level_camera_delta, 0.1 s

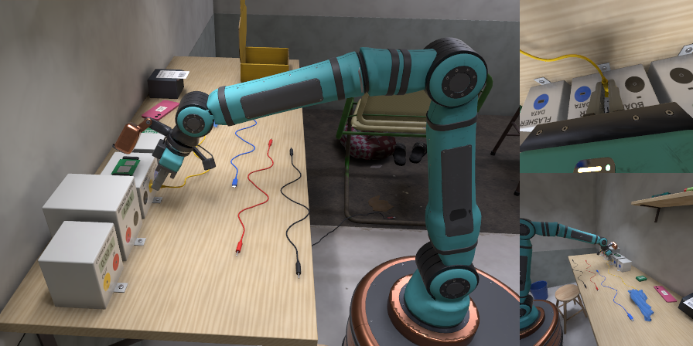R -247 620 888, -50 87 3, -5 1 -100, 9. Camera 675, 1 55 83, 100 -1 0

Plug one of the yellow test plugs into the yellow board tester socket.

R501501500500500500516
